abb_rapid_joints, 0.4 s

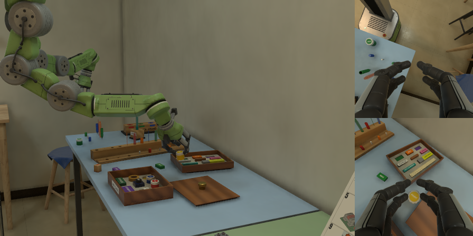R joints 24 -18 65 43 63 -85 36, 581 -261 124, 53 41 -74, 70 -70 12, 10, tips 18 -13 147, 18 13 147, -18 21 149, -18 -20 149. L joints 48 10 56 34 105 151 -5, 343 561 172, -31 -4 -95, -32 95 6, 11, tips 18 13 147, 18 -14 147, -18 -26 147, -18 28 147. Torso joints 767. Base. Camera -24 -1653 572, 38 90 -21, 92 -39 1
T_ROB_R: MoveAbsJ [24.5,-17.9,65.0,43.3,63.3,-85.2,36.4], vmax, fine, tool0;
T_ROB_R: g_MoveTo 10.0;
T_ROB_R: Set_thumb [18.4,-12.9,146.7];
T_ROB_R: Set_index [18.4,13.1,146.8];
T_ROB_R: Set_middle [-18.4,20.5,148.9];
T_ROB_R: Set_ring [-18.4,-20.3,148.8];
T_ROB_L: MoveAbsJ [47.8,10.3,55.9,34.3,104.8,150.9,-4.8], vmax, fine, tool0;
T_ROB_L: g_MoveTo 11.3;
T_ROB_L: Set_thumb [18.4,13.2,146.7];
T_ROB_L: Set_index [18.4,-14.2,146.9];
T_ROB_L: Set_middle [-18.4,-26.0,146.6];
T_ROB_L: Set_ring [-18.4,27.8,147.1];
Set_torso [766.7];
Set_base [0.0,0.0,0.0];

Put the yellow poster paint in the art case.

T_ROB_R: MoveAbsJ [24.3,-17.2,64.6,42.8,63.2,-85.0,36.3], vmax, fine, tool0;
T_ROB_R: Set_thumb [18.4,-12.8,146.7];
T_ROB_R: Set_index [18.4,13.7,146.8];
T_ROB_R: Set_middle [-18.4,8.8,145.7];
T_ROB_R: Set_ring [-18.4,-8.0,145.2];
T_ROB_L: MoveAbsJ [47.5,10.8,55.3,34.1,104.8,150.8,-4.4], vmax, fine, tool0;
T_ROB_L: Set_thumb [18.4,12.5,147.1];
T_ROB_L: Set_index [18.4,-14.0,146.8];
T_ROB_L: Set_middle [-18.4,-26.1,146.6];
T_ROB_L: Set_ring [-18.4,27.3,147.7];
Set_base [-93.3,17.5,0.1];
